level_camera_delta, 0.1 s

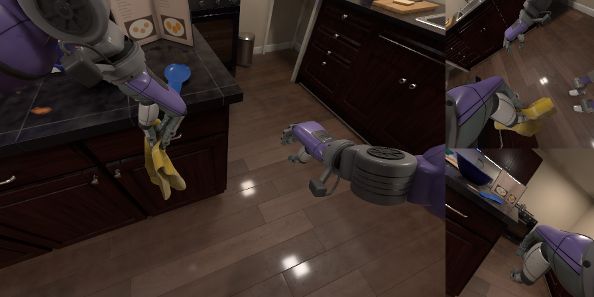R 176 379 299, -10 93 36, -24 -37 90, 30, tips 15 24 124, 21 69 125, 4 69 125, -12 70 122. L -124 269 231, -33 93 -18, -82 -37 -43, 0, tips 15 -39 125, 22 -52 126, 2 -49 125, -12 -47 122. Base. Head 0 52. Camera 1317, 0 78 62, 100 0 0

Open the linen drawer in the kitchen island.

R500500500500500500501t500499500m500500499r500500500 L500500500500500500500t503470486i497520491m503508495 B500500546
